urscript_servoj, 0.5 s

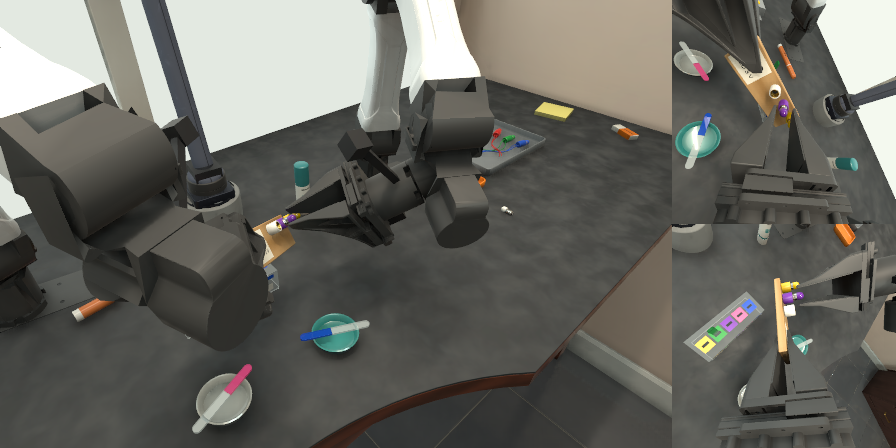R joints 27 15 99 64 45 49, 273 -27 143, -30 64 -71, 44 75 49, 8. L joints 22 11 118 66 30 95, 248 39 139, -45 -75 -48, -89 32 33, 21. Camera 623 -146 447, -66 43 -61, 54 84 0
servoj([0.4791, 0.2620, 1.7258, 1.1125, 0.7907, 0.8584]) # right
rq_move(228) # right
servoj([0.3905, 0.1932, 2.0557, 1.1463, 0.5222, 1.6658]) # left
rq_move(184) # left

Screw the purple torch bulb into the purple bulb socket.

servoj([0.4790, 0.2620, 1.7258, 1.1117, 0.7924, 0.8587]) # right
rq_move(255) # right
servoj([0.3914, 0.1330, 2.0968, 1.1545, 0.5230, 2.0197]) # left
rq_move(255) # left
